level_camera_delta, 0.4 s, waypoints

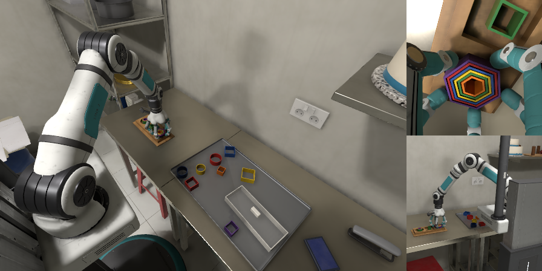R -224 756 817, 0 100 0, 98 0 21, 66, tips 0 -41 146, 39 -13 146, 25 34 146, -24 33 146, -39 -13 146. Base. Camera 1595, 2 69 72, 100 -3 0

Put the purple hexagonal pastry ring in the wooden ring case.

R503468497500500500502t500500500i501500500m500501500r498502501l499500500 B500500500
